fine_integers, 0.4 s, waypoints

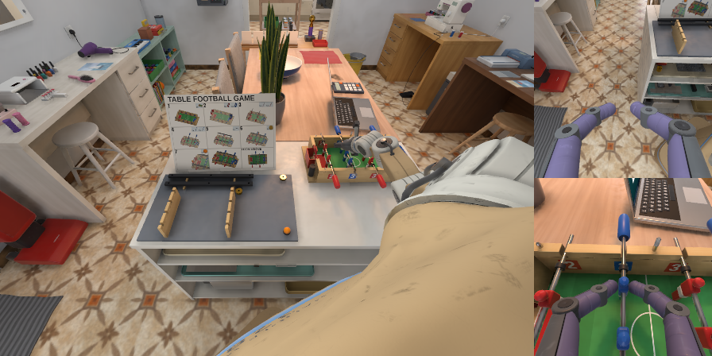R 410 -764 63, 59 -49 -65, -64 -77 0, 12, tips 0 -14 145, 0 14 146. L 407 381 209, 63 -44 -64, -57 -82 0, 17, tips 0 17 146, 0 -17 146. Base. Head -40 48. Camera 78 -51 647, 51 -43 -74, -64 -77 0
41022,-76373,6309,24616,-8928,11415,1213,0,-1432,14515,0,1440,14592,40674,38107,20854,25174,-7922,11714,1705,0,1710,14587,0,-1655,14643,0,0,0,-6993,8371

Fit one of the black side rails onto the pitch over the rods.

41048,-76461,12870,24539,-8913,11486,1571,0,-1698,14617,0,1631,14644,40644,38128,20845,25171,-7917,11712,1743,0,1727,14594,0,-1683,14652,13,11,1,-6989,8371
